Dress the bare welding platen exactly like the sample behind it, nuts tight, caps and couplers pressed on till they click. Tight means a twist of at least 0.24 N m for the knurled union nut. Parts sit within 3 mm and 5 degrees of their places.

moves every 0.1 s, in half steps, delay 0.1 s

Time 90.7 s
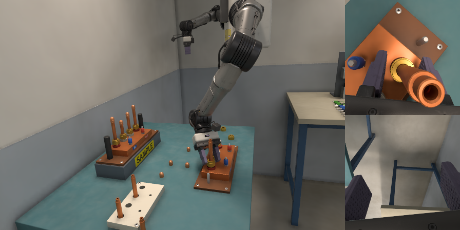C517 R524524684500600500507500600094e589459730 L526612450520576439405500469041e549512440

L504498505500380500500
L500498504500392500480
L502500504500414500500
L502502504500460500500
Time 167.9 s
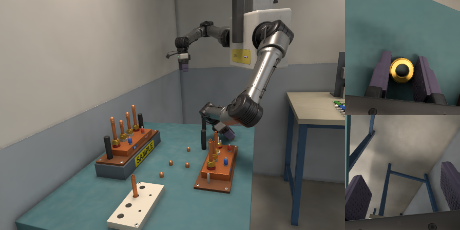C517 R514551658500600500482500598094e565485719 L566625536564576490484500401031e561568466

L487434479
L479416461
L467412438e484432442
L457420420e483410433
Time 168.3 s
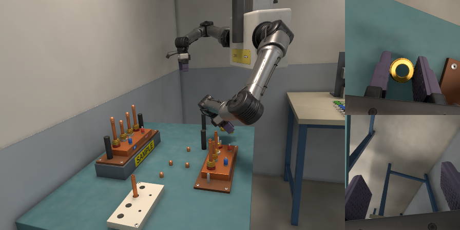C517 R514550658500600500482500598094e565485719 L564612532563577490484500401031e560563460

L448430407e497412432
L445440402e514420435
L446448399e514414440
L444450398e517418447
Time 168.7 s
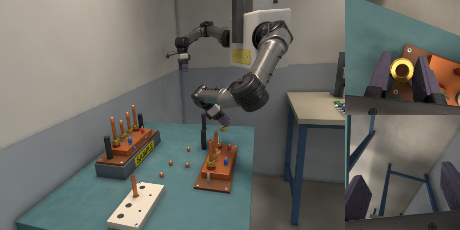C517 R514551658500600500482500598094e565485719 L554597513563577490484500401031e560545446

L442452399e521430456
L446456403e519432464
L453468414e515446474
L461484428
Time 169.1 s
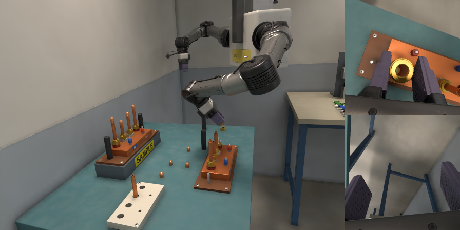C517 R514550658500600500482500598094e565485719 L543587492564576490484500401031e564529436

L476504454
L488516477498500501500
L495516493
hold
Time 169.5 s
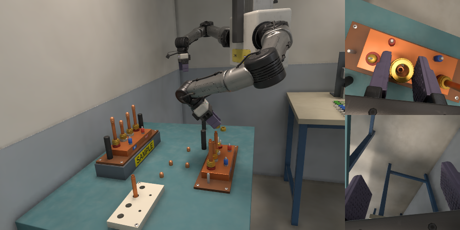C517 R514551658500600500482500598094e565485719 L538586481564576490484500401031e566525434

hold
hold
L500512500
L500528500
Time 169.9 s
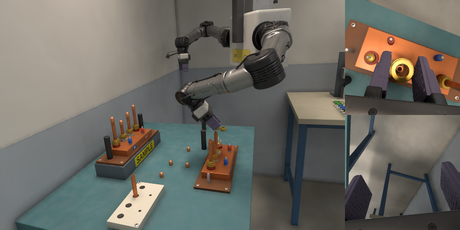C517 R514551658500600500482500598094e565485719 L537587480563577490484500401031e566526434

L500538500
L501542502
L500546500
L500552500
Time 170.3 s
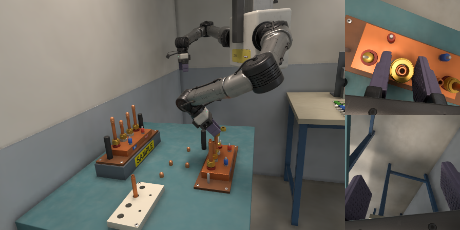C517 R514551658500600500482500598094e565485719 L537595481564576489484500401031e565529435

L500558500
L500560500500500500500
L500552500
L498538501
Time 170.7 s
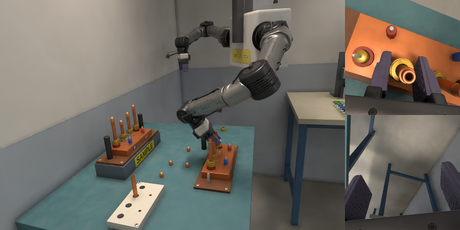C517 R514551658500600500482500598094e565485719 L537608480564576490484500401031e564535438

L498520501
L500506500e496496500
hold
hold
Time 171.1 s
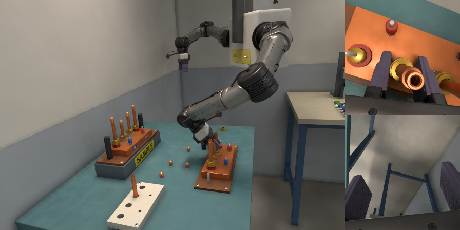C517 R514551658500600500482500598094e565485719 L537611480564576490484500401031e563537440

L500500500500524500500
L499500498500554500500
L498500496500586500500
L498500494500606500500e469492520
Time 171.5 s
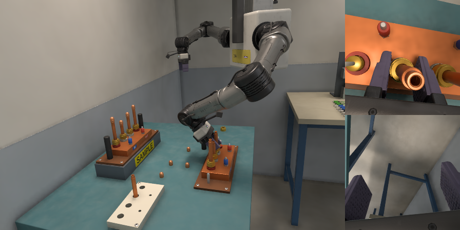C517 R514551658500600500482500598094e565485719 L537611480559576474459500409031e561536441

L496500495500616500500
L494500496500618500500e478480509
L492500497500620500500
L493500499500620500500
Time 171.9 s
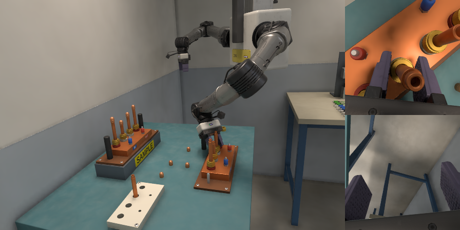C517 R514551658500600500482500598094e565485719 L536611479526576441409500459031e555534444

L493500499500618500500
L492500501500618500500e555494459
L493500503500618500500e604512438
L493500505500618500500e637508429
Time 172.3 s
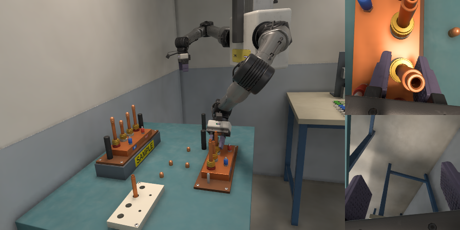C517 R514551658500600500482500598094e565485719 L535611479471577442410500544031e559530439

L494500507500618500500e644488435
L496498506498620501500e623462448
L497498508498618501500
L499498507498614501500
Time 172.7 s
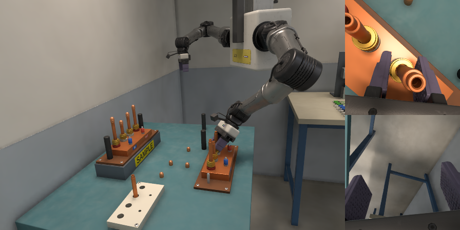C517 R514551658500600500482500598094e565485719 L534611480436576491486499599031e587527427

L501498506498596501500
L502498504498572501514e531478491
L501498502498540501510
hold
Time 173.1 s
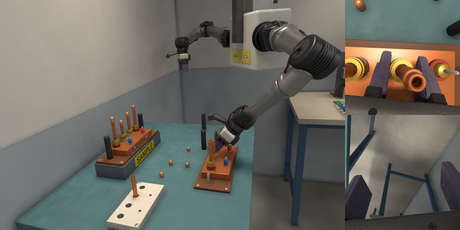C517 R514551658500600500482500598094e565485719 L534611481443576531547499588031e597519423

L498498501500502500500
hold
hold
hold
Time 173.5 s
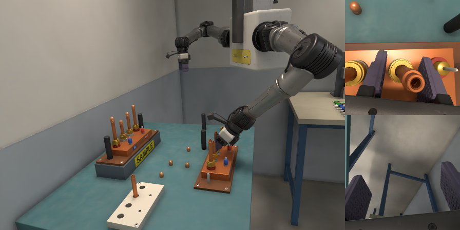C517 R514550658500600500482500598094e565485719 L534611482444576532549500587041e598518423

hold
L500500500498474501500
L499500498500446500500
L501502497500418500500
L498500494500398500500
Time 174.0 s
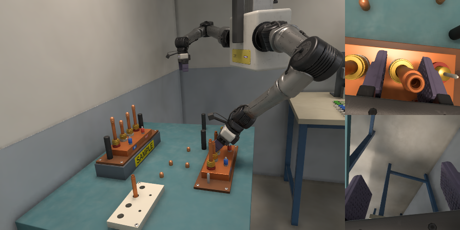C517 R514551658500600500482500598094e565485719 L534611481439576521533500595041e598521423

L498500494500386500500
L501500493500382500500e428572539
L504500494498380501500
L505500496498380501500
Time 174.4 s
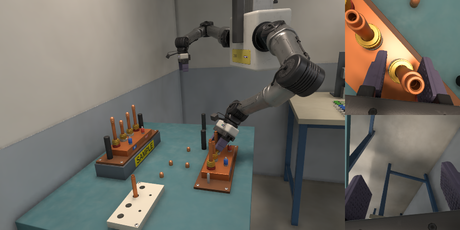C517 R514551658500600500482500598094e565485719 L534611480439577479466499594041e588534428

L506502498500380500500e436564553
L507500497499378498500
L506498498499380498500
L507500501499380498500e460522534
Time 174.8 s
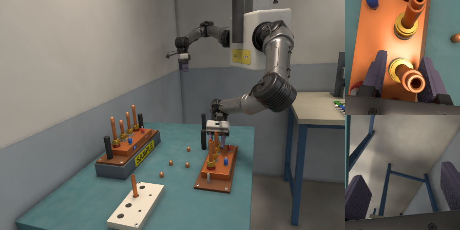C517 R514551658500600500482500598094e565485719 L535611479484576438403499524041e575547438

L508502503499380498500e446484521
L503498503500380500500e442454507
L503498503500380500500e454440494
L504498505500382500480e481454486
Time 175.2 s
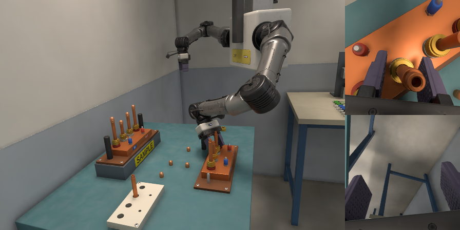C517 R514550658500600500482500598094e565485719 L537611479538576448419500441041e565546443

L502498506500400500500
L502500504502428499500
L500502500502482499500
L499502498501534502500
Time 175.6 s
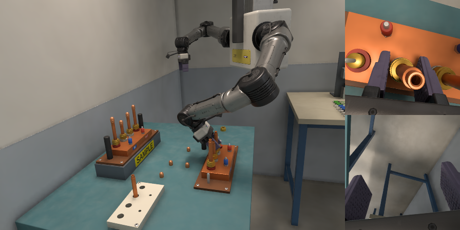C517 R514551658500600500482500598094e565485719 L537611480563576485477499403032e565541440

L498502496501578502500
L496502495500606500500e468488516
L496502495500618500500
L494502496500620500500
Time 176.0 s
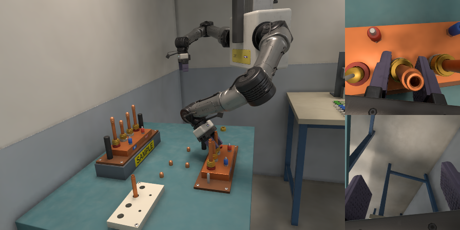C517 R514551658500600500482500598094e565485719 L537611480549576459436500423031e561540442

L492502497500620500500
L493502499500622500500e495470489
L491502499499622498500
L492502501499620498500e524466470
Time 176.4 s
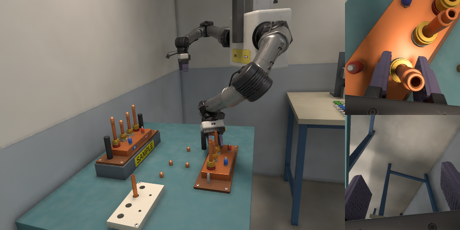C517 R514551658500600500482500598094e565485719 L536611479507576436401499488031e559535442

L493502503501620497500e576484448
L493502505499622498500e620494434
L494502507498622501500e636486436
L496502506498622501500e614456447
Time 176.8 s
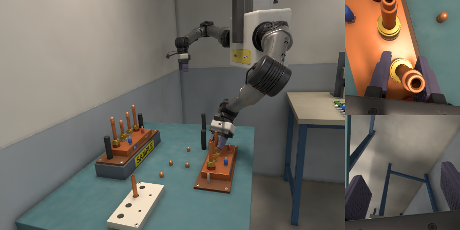C517 R514551658500600500482500598094e565485719 L534611479456577453426499568031e573531432

L497502508497620499500
L499502507497616499500
L501502506498598501500e549464483
L502500506496578502514e535478490
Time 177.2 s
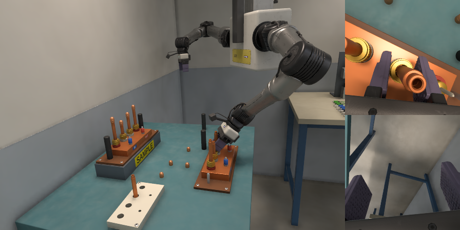C517 R514551658500600500482500598094e565485719 L534611481436576510514499599031e593521424

L502500504496548502510
hold
hold
hold
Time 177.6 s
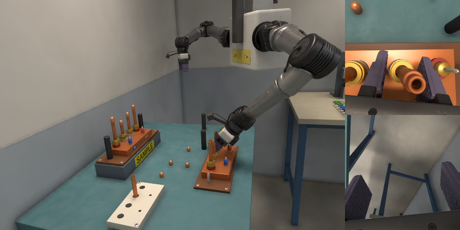C517 R514551658500600500482500598094e565485719 L534611482444576532549500587040e597518423

hold
L499500498500476500500
L498500496500448500500
L499500498500418500500
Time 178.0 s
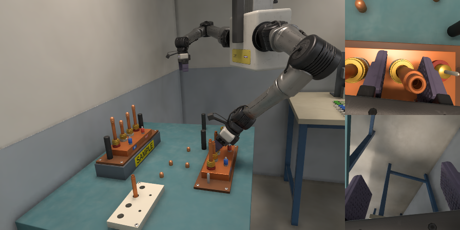C517 R514551658500600500482500598094e565485719 L534611481440576525538500592040e597519423

L498500496500398500500
L499500494501386502500
L501500493500382500500
L504500494500380500500e421572549
